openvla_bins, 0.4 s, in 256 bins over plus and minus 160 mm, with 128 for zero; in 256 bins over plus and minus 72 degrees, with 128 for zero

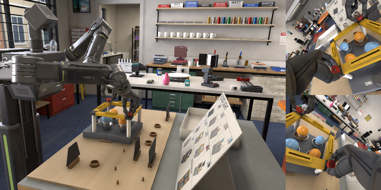R -60 77 934, -4 97 24, 60 -17 78, 19, tips 13 24 104, 20 55 106, 5 56 106, -9 34 55, -18 33 49. L -179 20 1135, -3 96 26, -100 -3 1, 19, tips 14 -23 104, 20 -53 105, 5 -55 105, -8 -34 54, -18 -33 49. Base. Camera 476, 3 -97 -26

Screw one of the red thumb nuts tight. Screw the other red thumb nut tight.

128 128 129 125 202 148 10 128 130 127 127 126 127 128 127 127 128 128 126 128 128 127 128 128 129 126 200 148 9 128 126 127 128 129 128 128 130 128 128 128 126 128 128 127 128 128 128
